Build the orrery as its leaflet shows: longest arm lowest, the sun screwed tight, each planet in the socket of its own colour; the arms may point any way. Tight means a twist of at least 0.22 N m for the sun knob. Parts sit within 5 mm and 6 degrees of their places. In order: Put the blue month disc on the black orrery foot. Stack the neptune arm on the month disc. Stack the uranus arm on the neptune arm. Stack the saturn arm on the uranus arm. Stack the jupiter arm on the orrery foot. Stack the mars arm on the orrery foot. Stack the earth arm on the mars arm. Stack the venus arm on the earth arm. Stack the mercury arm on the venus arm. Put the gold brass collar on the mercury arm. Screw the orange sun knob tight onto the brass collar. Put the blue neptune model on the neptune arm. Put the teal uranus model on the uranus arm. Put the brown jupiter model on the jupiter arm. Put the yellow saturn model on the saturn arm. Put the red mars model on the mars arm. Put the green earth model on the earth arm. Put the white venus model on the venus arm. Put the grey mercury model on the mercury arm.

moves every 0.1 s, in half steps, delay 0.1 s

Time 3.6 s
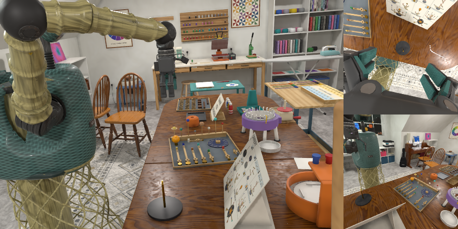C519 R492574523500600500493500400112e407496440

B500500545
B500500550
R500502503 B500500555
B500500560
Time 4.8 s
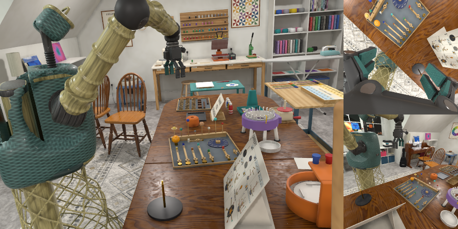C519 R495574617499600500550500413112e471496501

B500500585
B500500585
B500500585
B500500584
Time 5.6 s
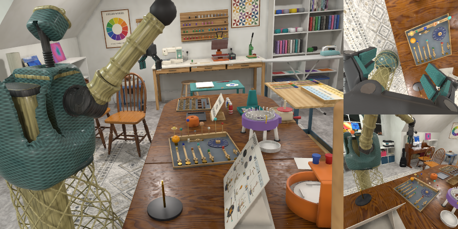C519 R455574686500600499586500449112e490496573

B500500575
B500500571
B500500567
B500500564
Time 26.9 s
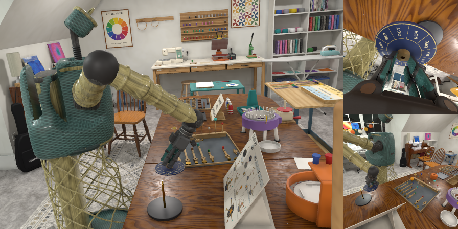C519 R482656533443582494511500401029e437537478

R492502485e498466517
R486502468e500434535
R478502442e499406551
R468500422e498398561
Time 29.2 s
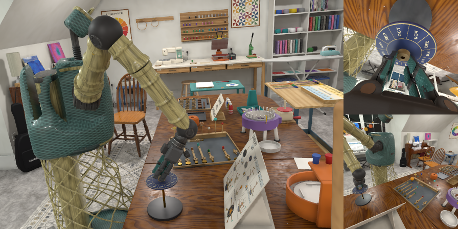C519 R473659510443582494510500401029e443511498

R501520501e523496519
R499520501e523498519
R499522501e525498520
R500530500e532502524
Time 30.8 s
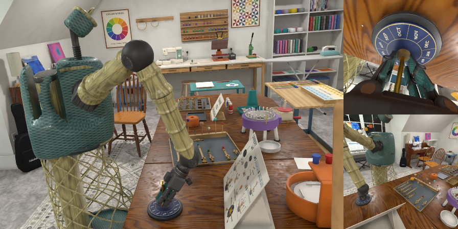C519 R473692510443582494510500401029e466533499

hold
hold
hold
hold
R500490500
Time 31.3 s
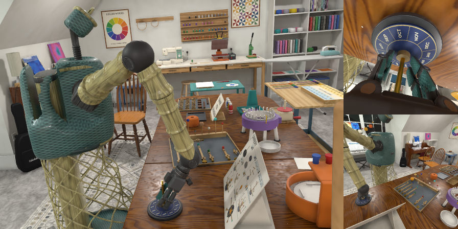C519 R473693510443582494510500401044e466534499

R500472500
R499444501e468446509
R496418502e454428512
R497402503e448416518
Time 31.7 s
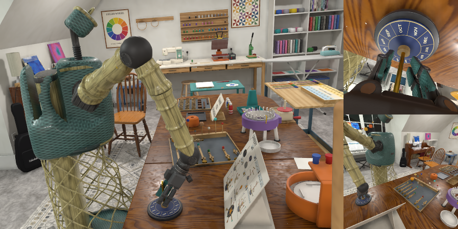C519 R474684510443582494510500401044e460524501

R499398504500500500500
R502408513500496500500e470412554
R504424522500490497483e483420566
R512448541501484496500
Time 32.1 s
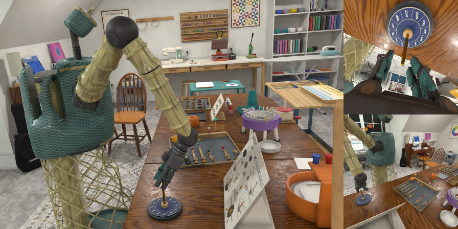C519 R474663511445583493513500401044e453506511

R515472557501478493500
R520500576501470490500
R527516592504466487500e530488547
R529522602506464487500e533494544
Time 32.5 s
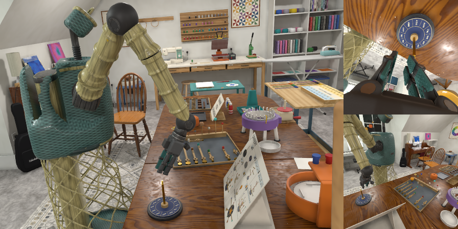C519 R479660528454587483535500406027e457501521

R527522601508462485500e535494551
R527522601508462485500e536496555
R529522602509462487500e537498558
R530524601511462488500e537500558
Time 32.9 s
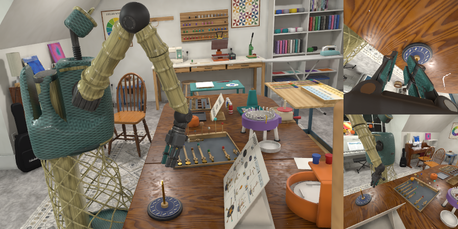C519 R485664550469592476560500420027e467500534

R530524601512462487500e535500559
R529522602512462487500e534502558
R529522602514462488500e532504557
R529524602515462489500e531508555
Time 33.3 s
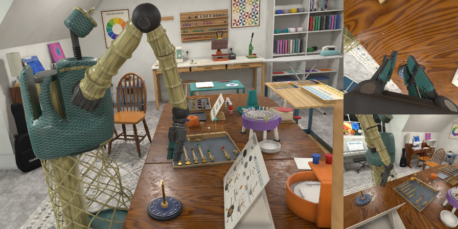C519 R490668569482595476578500438027e476502549

R530524601517462491500e528510553
R530522601515460492500e526512548
R530522603515460492500e526516546
R530522603517462494500
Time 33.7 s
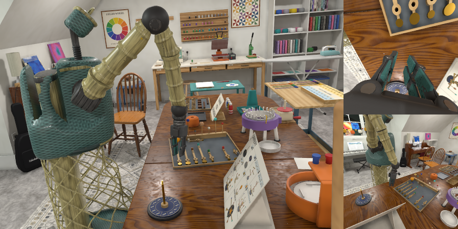C519 R496673591493598483593500464027e484506562

R530522601517462496500
R530522601517462496500
R528522596517464496500e526530519
R523520581515470498500e523530505
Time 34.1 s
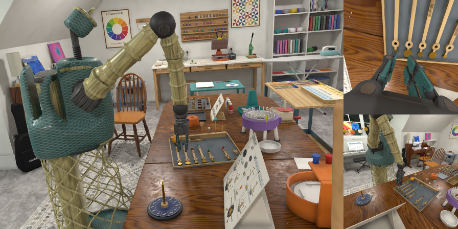C519 R502678613499600493600500491027e490512570

R518520560511478499500e520528502
R511532535507486498500e520528513
R506542517504492498500e521526522
R504538504
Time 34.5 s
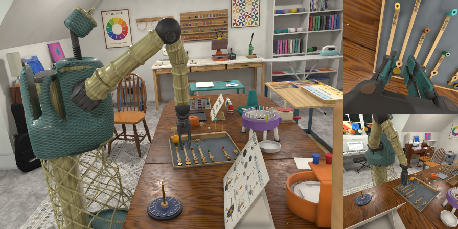C519 R505685625500600500600500507027e496519574

R504526501
R500514500
hold
hold
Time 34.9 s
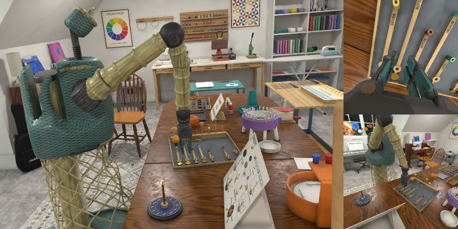C519 R505688625500600500600500507027e497521577

hold
hold
R500502500
hold
R501504499
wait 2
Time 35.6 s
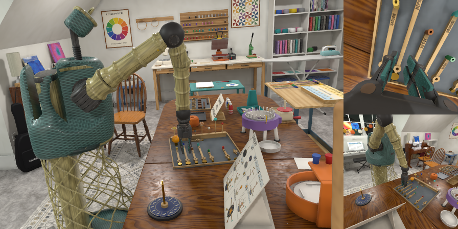C519 R506689625500600500600500507027e497521577

hold
hold
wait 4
R500512500500502500500
R500526500
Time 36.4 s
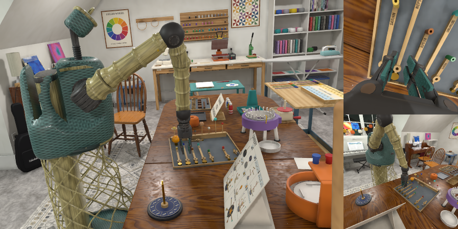C519 R506689625500600500600500506027e498522577

R499536501
R499538501
R500530500
R500522500
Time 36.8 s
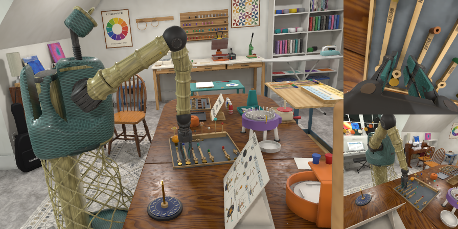C519 R505697625500600500600500506027e501526583

R500512500
R499506501
Re498500490
R499502501500500500473
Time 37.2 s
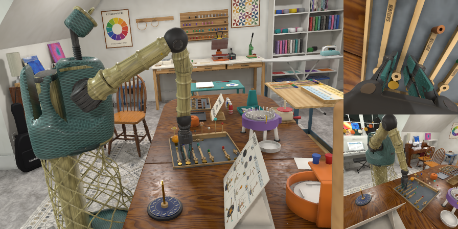C519 R506698625500600500600500506027e501528583

hold
hold
hold
hold
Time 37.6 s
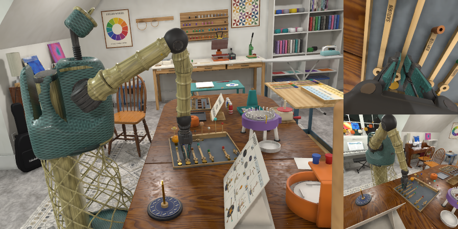C519 R506698625500600500600500506012e501528583

hold
R499490499
R500474497
R497454486500504500500
R493440472500506500500
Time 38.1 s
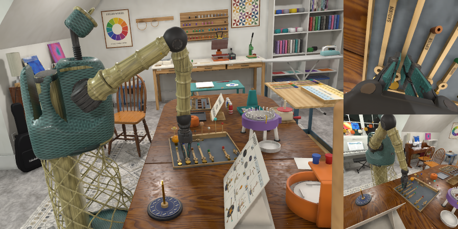C519 R505692623500600500600500505012e499523579

R491444448500508500500e461450424
R485458427499510501500e461460415
R482470410499514501500e459464414
R483472403499516501500e455466413
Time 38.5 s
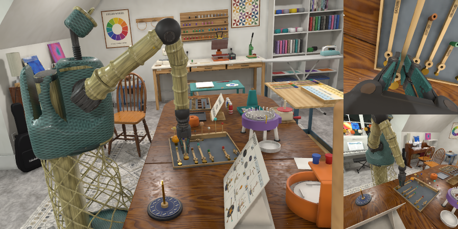C519 R503683611500600501600500499012e490514562

R481472402500516500500e449468410
R480474400497516500500e444470410
R481474399497516500500
R481474402499514501500
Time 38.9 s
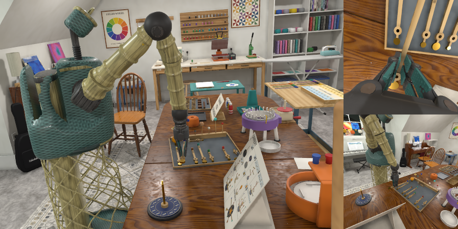C519 R499676590500600501599500487012e479508542

R481474402499514501500e430476411
R480474400497516500500e424478414
R477474401497516500500e417478419
R474472401497516500500e413478426
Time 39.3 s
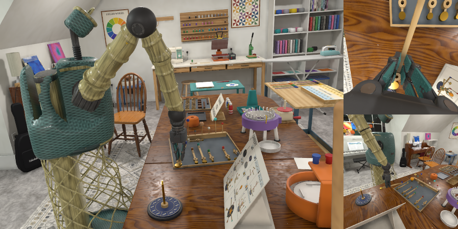C519 R495670568500600501597500475012e462504523

R470472402497516500500e409476433
R467474405497516500500e416466464
R463474407499516501500e432450506
R462472408499516501500e442444525
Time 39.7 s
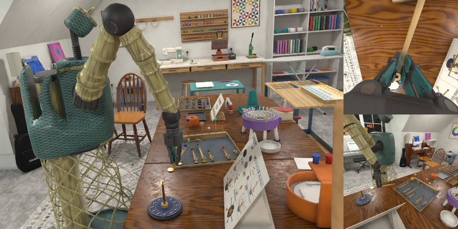C519 R487663544500600502593500463012e445497514

R461470410497514500500e446448526
R461474413496514502500e450458519
R470484429497512500500e464470516
R481494450497508500500e481482515
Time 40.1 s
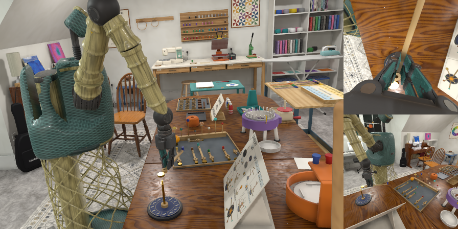C519 R480658528500600501589500454012e435489516

R492504473e504490517
R497512492499502501500e518496516
R497512497
hold
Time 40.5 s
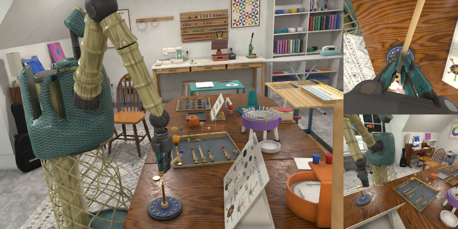C519 R478660523500600500587500452012e438489519

R500500500
hold
hold
hold
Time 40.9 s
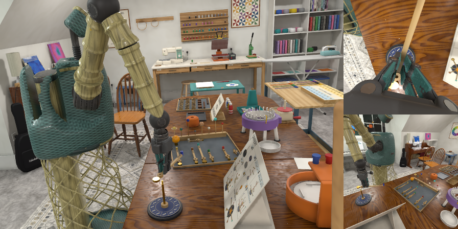C519 R478659523500600500587500452012e438489519

hold
hold
hold
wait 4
R502502491
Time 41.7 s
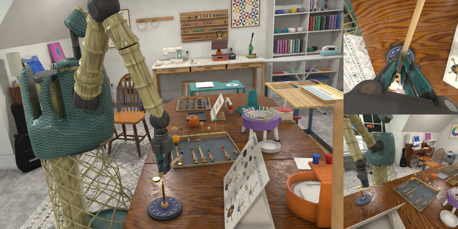C519 R478659523500600500587500452012e438489519

R505504483e497500497
R508508480e503502500
R508510483e507504501
R505514491e510506501
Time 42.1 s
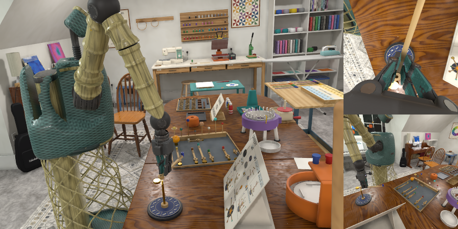C519 R479661519500600500587500451012e439490518

R501516499e513506504
R500516500e513504504
R500512500e510502504
R499508501e503500503
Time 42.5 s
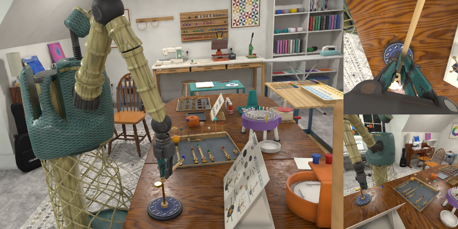C519 R480664518500600500587500452012e443492518

Re496498502
R499500501
hold
hold
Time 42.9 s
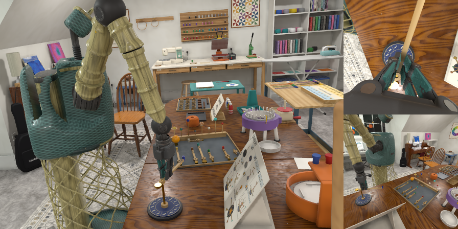C519 R480664519500600500587500452012e443492518

hold
R500512500
R500526500
R501546501
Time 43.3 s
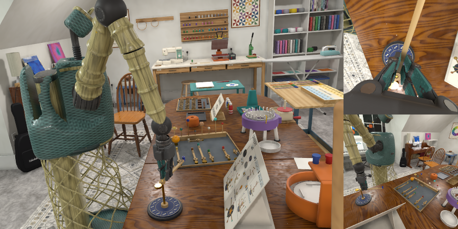C519 R480667518500600500587500452012e446494519

R499560501
R499566501
R499566501
R499564501
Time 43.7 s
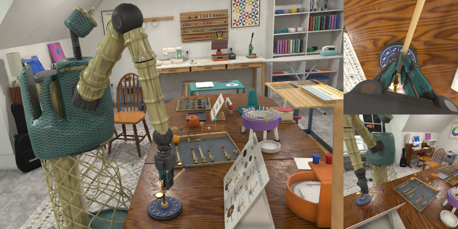C519 R480680518500600500587501452012e461504521

R500558503
R500544500
R499528501
R499518501
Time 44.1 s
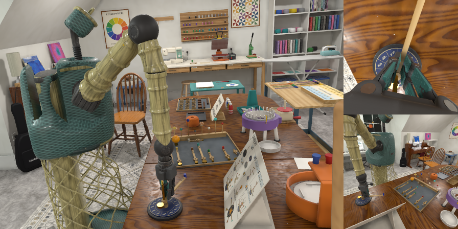C519 R480690519500600501587500451012e472513523

R500512500499500499514
R500508500
hold
R499502501
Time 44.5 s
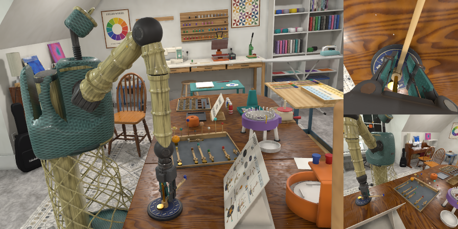C519 R480692518500600500587500451026e474515525

hold
hold
hold
hold
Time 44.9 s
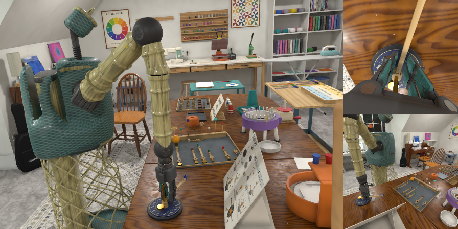C519 R480692519500600500587500451026e475515525

R500488500
R500474503
R503456511500498500500
R507448522
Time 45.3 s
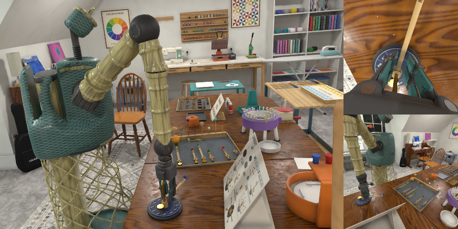C519 R480686519500600500588500452026e469509524

R516458542500494500500
R528478561500490500500
R539494579499488501500
R542502590499486501500
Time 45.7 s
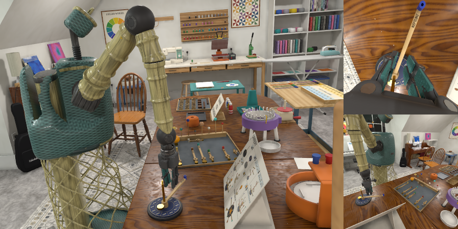C519 R486680532500600500591500458026e471503535

R542506596501486501500
R541506597503486500500
R541506594501486499500
R545506596501486499500
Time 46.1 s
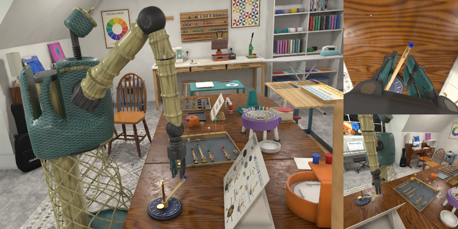C519 R495681552500600500595500468026e480504553

R545506596500484500500
R544506594500484500500
R542506596501486499500
R542506596501486499500
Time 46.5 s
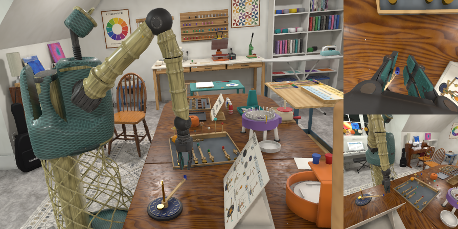C519 R505682573500600499598500478026e486506569

R545506596501486499500
R544506594503486500500
R544506594503486500500
R544506594500486500500
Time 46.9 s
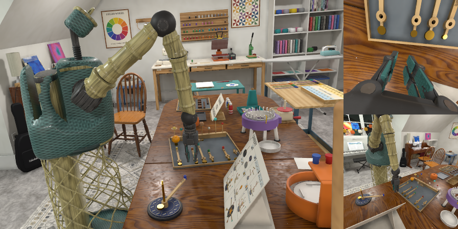C519 R514683594500600500599500489026e489509580

R542506596500486500500
R542506596501484499500
R541506592501486499500e515520522
R541506586501486499500e515522519
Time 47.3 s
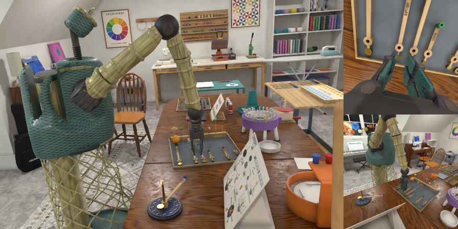C519 R524684615500600499600500500026e493514588

R533510571503490500500e512520522
R524512551503492500500e509518519
R513516528e509514511
R506518511e507510507
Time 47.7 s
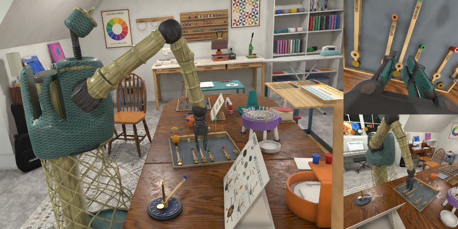C519 R529687626500600500600500506026e496518593

Re502504504
hold
R497502500
hold
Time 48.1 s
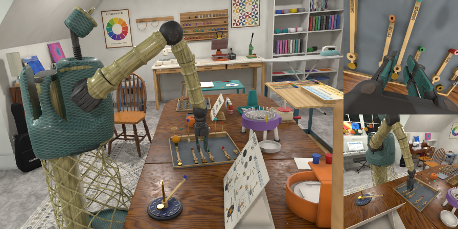C519 R529688627500600500600500506026e496519594

hold
hold
hold
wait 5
R501514501
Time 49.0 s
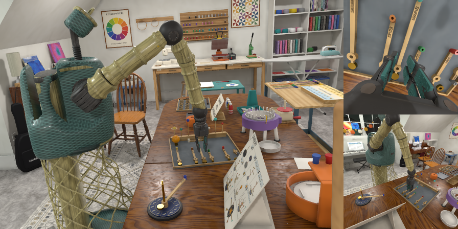C519 R529688626500600500600500506026e496519594

R501526501
R501536501497500500500
R501538501
R500534500
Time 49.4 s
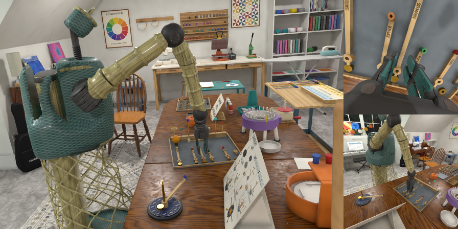C519 R530694627500600499600500506026e499525598

R500524500
R499514499
hold
hold
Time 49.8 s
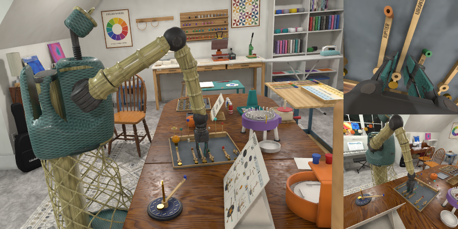C519 R529698626500600499600500506026e500527600

R500500500500500500474
hold
hold
hold
